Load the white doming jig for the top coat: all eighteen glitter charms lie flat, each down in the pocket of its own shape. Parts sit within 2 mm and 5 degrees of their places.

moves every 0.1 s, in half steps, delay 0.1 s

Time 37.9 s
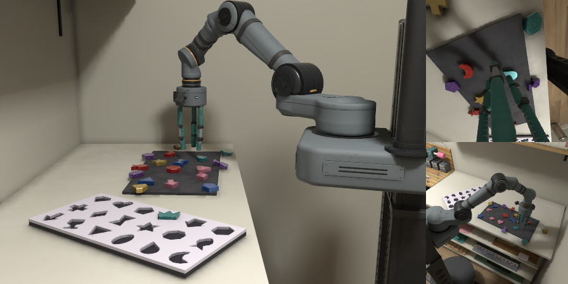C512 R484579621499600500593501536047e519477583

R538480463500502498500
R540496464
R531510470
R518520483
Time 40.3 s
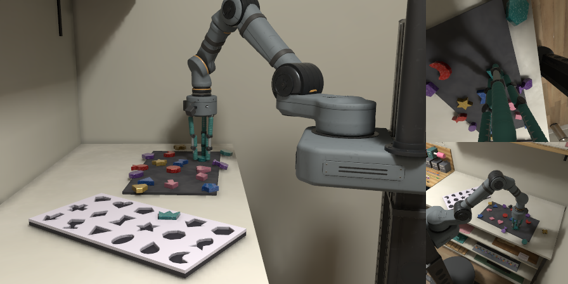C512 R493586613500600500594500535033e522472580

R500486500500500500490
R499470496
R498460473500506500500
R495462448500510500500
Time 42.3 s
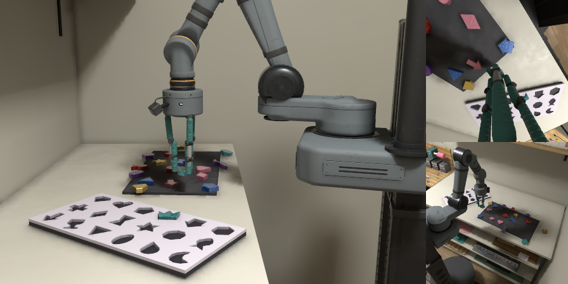C512 R483574524500600501600500496032e519453523

R488500391500512500500
R488502391500512500500
R488502393500512502500
R490504394498514502500
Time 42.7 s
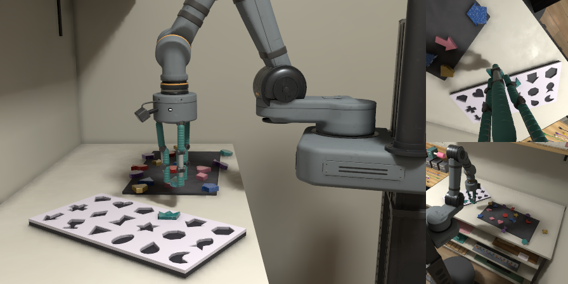C512 R480574501500600501599500486032e517453508

R488502393498514500500
R488502393498512500500
R488504393500512502500
R488506393500514502500
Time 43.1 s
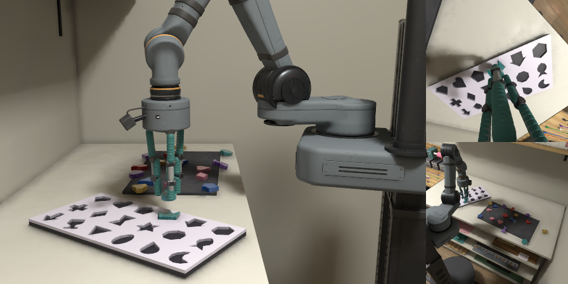C512 R477575477500600501597500476032e513455493

R488504393498514500500
R488506393498512500500
R489506398498512502500
R490506404500512502500
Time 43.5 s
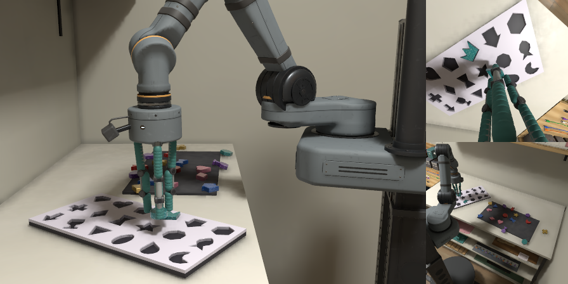C512 R475576454501600501594500467032e511460478

R492506423500512502500
R493510443498510502500
R496516471
R498520491
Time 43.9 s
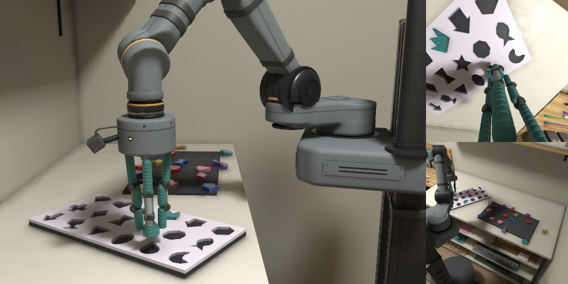C512 R473578439500600501591500459032e509464466

R498516500
R500510500
R500506500
hold
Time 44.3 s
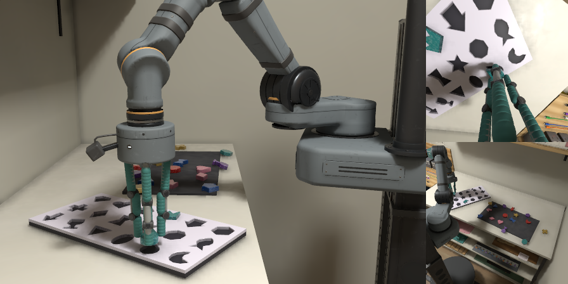C512 R473581438500600500591500459032e508466464

hold
hold
R500508500500496500500
R502516498500492502500
R502518498
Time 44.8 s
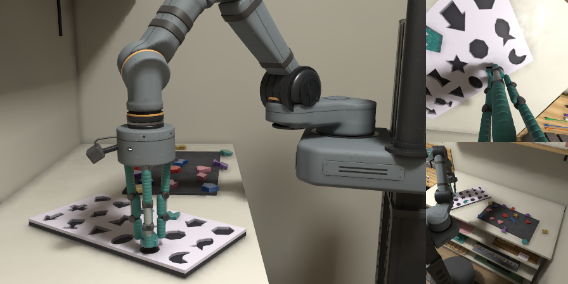C512 R473582438500600500592500461032e507466464

R500516498
R500512500
R500510500
hold
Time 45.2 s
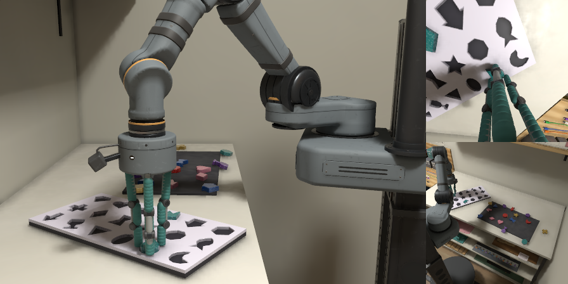C512 R473585438499600500593501463032e506468463

hold
hold
R500502500500500500510
R500502500500500500508
hold
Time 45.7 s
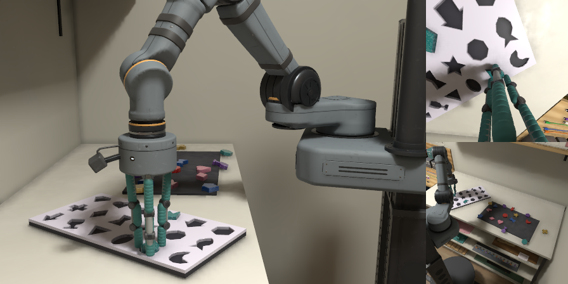C512 R473586438499600500593501462033e506468463

hold
hold
hold
R500486500500500500507
R501470504500496500500
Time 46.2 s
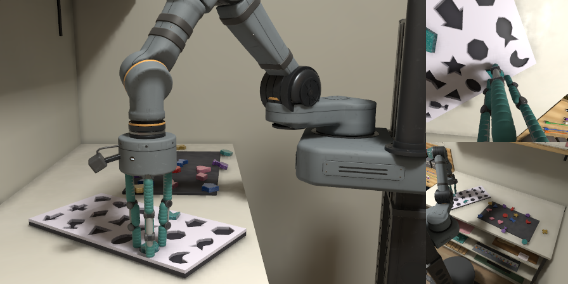C512 R473586438499600500593501463040e506468462

R503464517500484500500
R505468536500472500500
R507474555500466500500
R510480570500462498500
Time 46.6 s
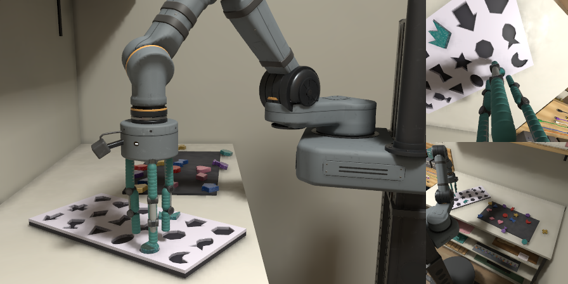C512 R474579442499600500596501473048e509464467

R513486574500460498500
R511490576502462498500
R511492576502462498500
R511492576500462498500
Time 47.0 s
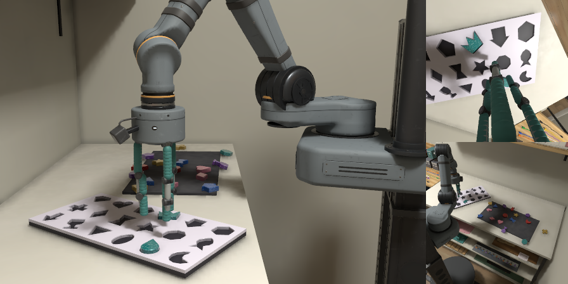C512 R476576457499600500600501502048e512459479

R512494578500462498500
R512496578500462500500
R511496576500462500500
R511496576500462498500
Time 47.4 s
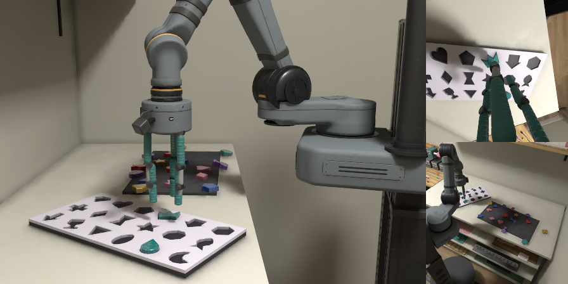C512 R479574474499600500595501530047e514455491

R513498576502460498500e508494559
R513498576502460498500e510494559
R512498578500462498500e511496553
R511500576500462500500
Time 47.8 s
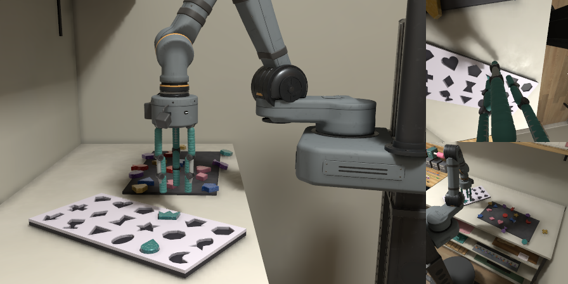C512 R481573491499600500582501557048e517454504

R511500576500462500500
R511500576500462498500
R510500578500462498500
R513502576500462500500
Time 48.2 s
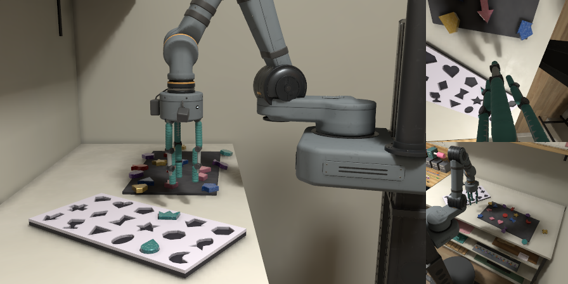C512 R484573507499600500563501578048e520453515

R513500576500462500500
R511500576500462500500
R509502575502462500500
R511502576502460500500
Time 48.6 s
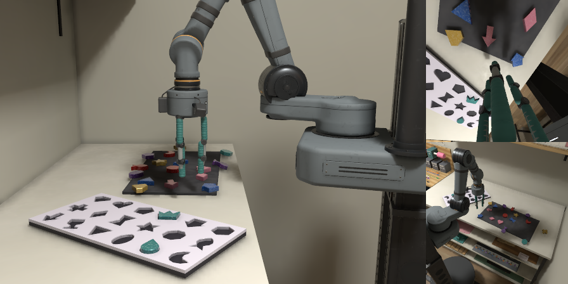C512 R486573524499600499538501593048e523453526

R513502576500460498500
R512502578500462498500
R510502578502462500500
R511502576502460500500
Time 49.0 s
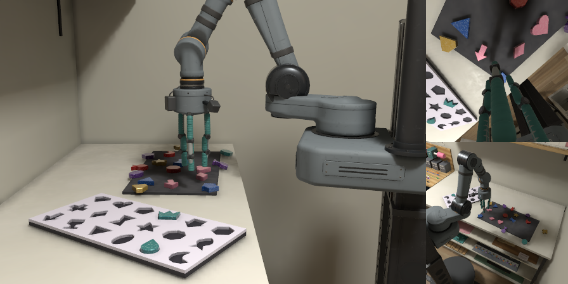C512 R489574541500600499510501600048e525453536

R511504576500460500500
R510504578500462500500
R510504578502462500500
R511504576502462500500
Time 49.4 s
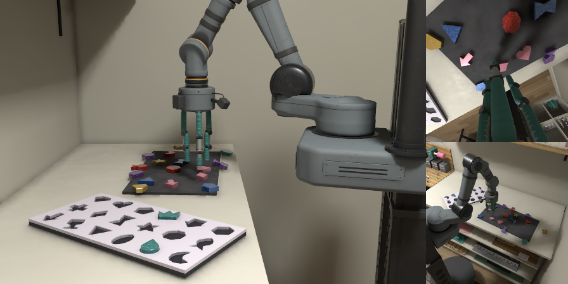C512 R491575558500600499480501598048e527455547

R511504572500462500500
R510504568500462500500
R507506557502466500500
R505508542502472500500
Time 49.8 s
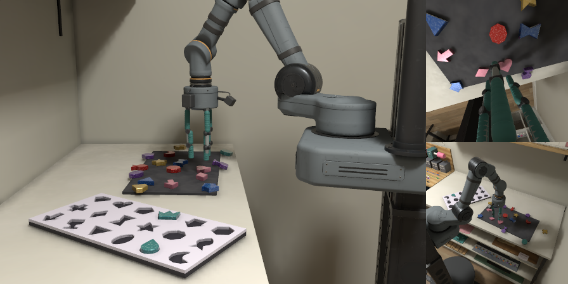C512 R494576573500600499453501588048e529457556

R502514521502484500500
R501520506
R500516500
R500510498500500500500
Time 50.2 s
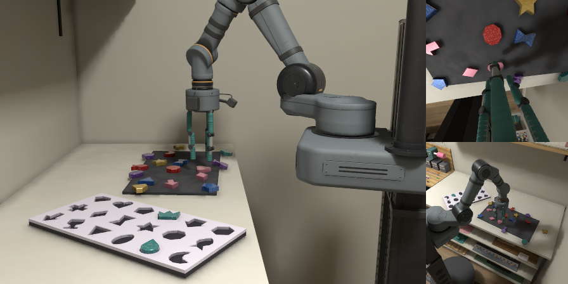C512 R494579579500600500442500581047e527459560

R500506500
hold
hold
hold
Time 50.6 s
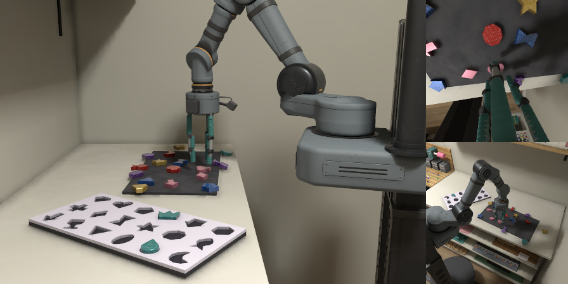C512 R494580579500600500442500581048e526460561

R498516500
R498530500500498500500
R498530500
R498518500500500502480
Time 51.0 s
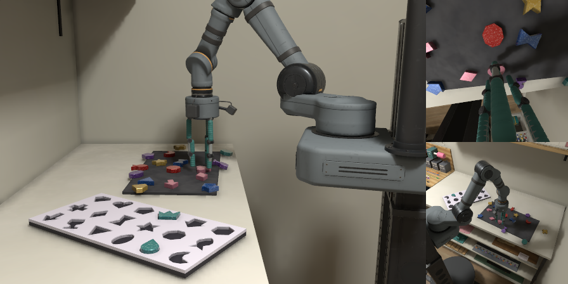C512 R494584579501600500441500581048e524462562

R500510500
hold
hold
hold
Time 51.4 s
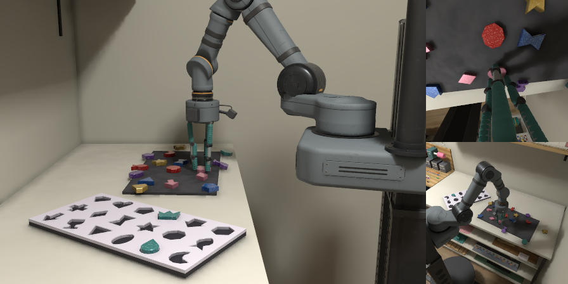C512 R494586579500600500441500581033e523463563

hold
R500486500500500500490
R498470498500502500490
R494462489500514500490
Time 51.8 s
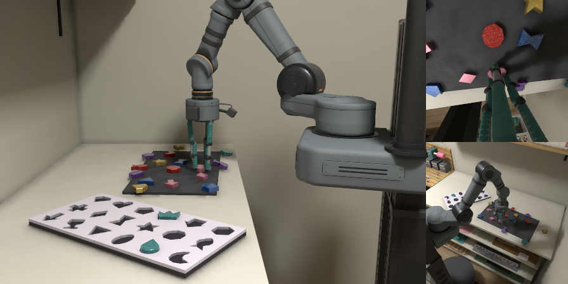C512 R494584579500600500442500581032e524462563

R487464475500526498500
R476470458500532498500
R468476446500536500500
R466482440500536500500
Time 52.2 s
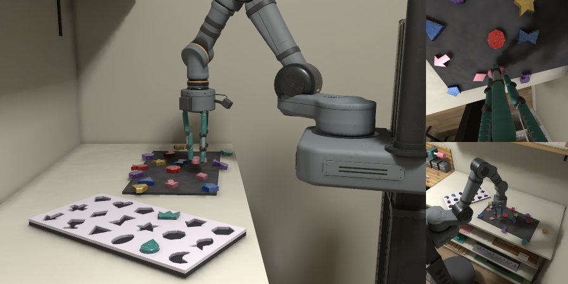C512 R490577572500600500459500591032e526459557

R466486440500536500500
R464490437500536500500
R464492437500536500500
R464494437500536500500
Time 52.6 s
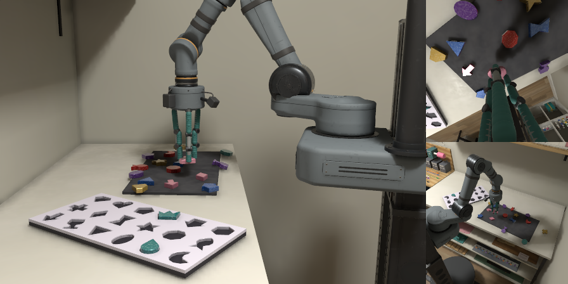C512 R483574559500600501485499599032e522457547

R464496437498536500500
R466498438498536500500
R464500437500536500500
R464500437500536502500
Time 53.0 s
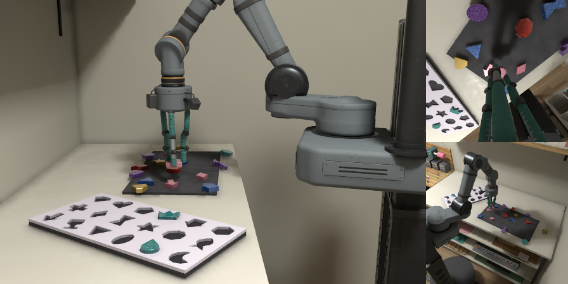C512 R475573545500600500512500599032e516457539

R464500437500536502500
R464500437500536502500
R464502437500536500500
R464504437500536500500
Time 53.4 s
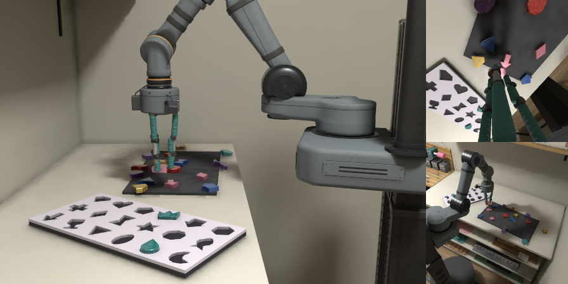C512 R467573532500600500539500592032e511458530

R466504438500536500500
R466504438500536502500
R464504437500536502500
R464506437500536500500
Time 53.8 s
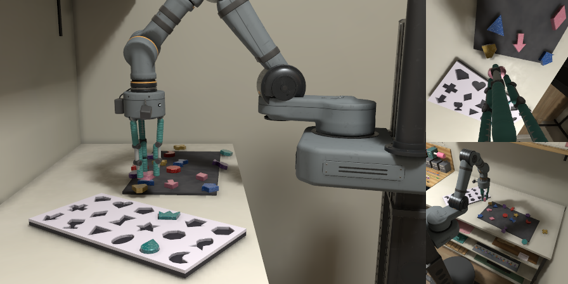C512 R459574518500600500562500578032e504461521

R464506439500536500500
R466506440500536502500
R467506444502534502500
R473508453502530502500
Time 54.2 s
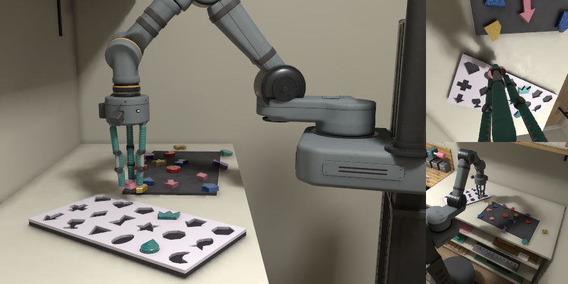C512 R452576505500600500581500559032e498464512

R480510467500526502500
R489514483500516502500
R497518495
R500518500
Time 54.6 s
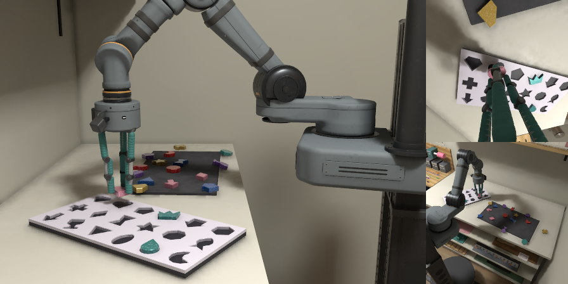C512 R448578499499600500589500545032e494467506

R500512500
R500506500
hold
hold
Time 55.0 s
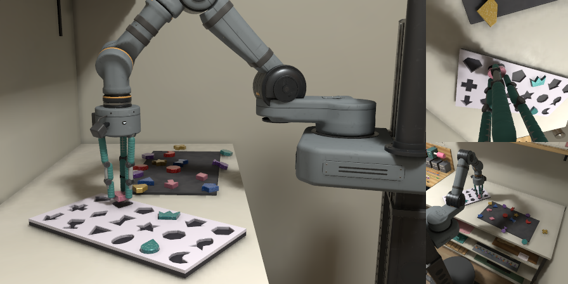C512 R448581499499600500589500545032e493468506

hold
R500506500500496500500
R500514500500494500500
R500518500
R500518500
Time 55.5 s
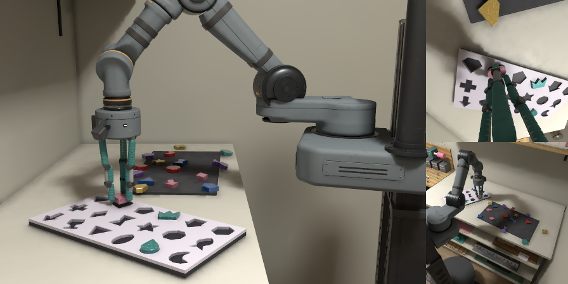C512 R448583499499600500588500548032e492469506

R500514500500500502500
R500510500
hold
hold
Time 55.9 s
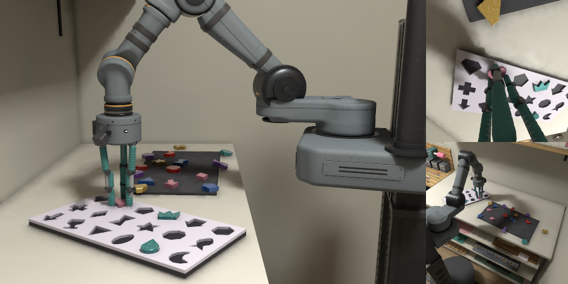C512 R448586499498600500588501548032e491470506

hold
R500500500500500500510
R500500500500500500508
hold
hold
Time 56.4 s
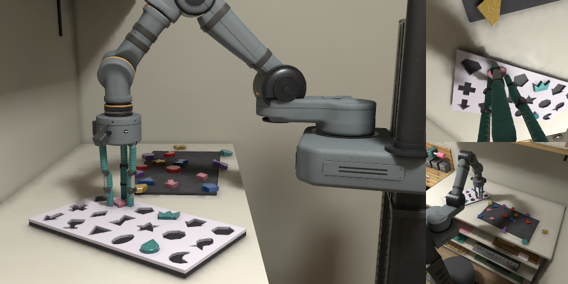C512 R448586499498600500588501548040e491470506

hold
hold
R500484500
R502468502500498500500
R503460513500486500500
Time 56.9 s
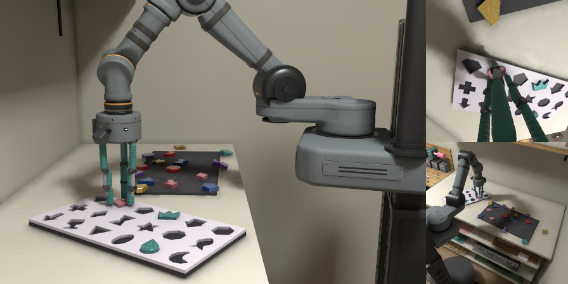C512 R448583499498600500588501548040e492470506

R504460528500474498500
R506466548500466498500
R511474566500464500500
R513484576500464500500
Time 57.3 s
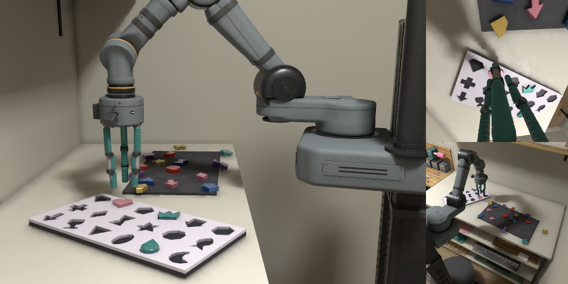C512 R449575506499600500576501564040e496466510

R512490578500464498500
R513496576500464498500
R511500576500464498500
R512504578500464498500
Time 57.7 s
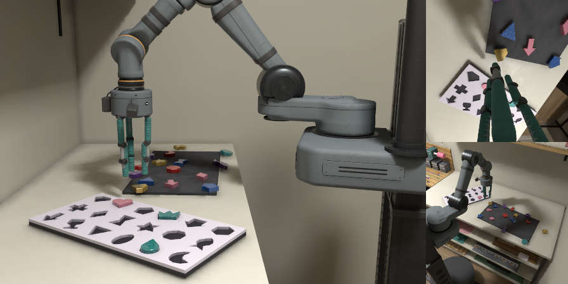C512 R452573523499600500556500583040e500464521

R512506578500464500500
R511508574500464500500
R510510568500466500500
R509510555500470500500
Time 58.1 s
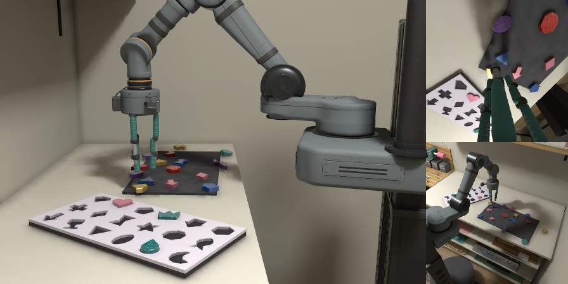C512 R455575540500600500532500595040e501464532

R507512542500474498500
R503516523
R501522506502496500500
R500518500
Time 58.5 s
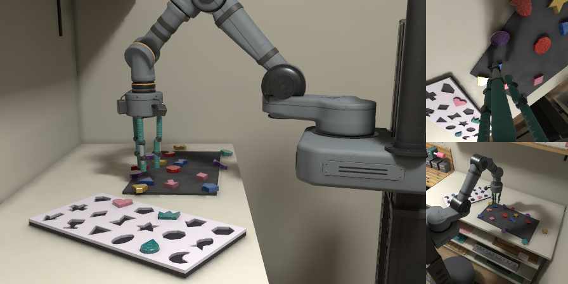C512 R456578547500600500518500598040e501466538

R500510498
R500504500
hold
hold
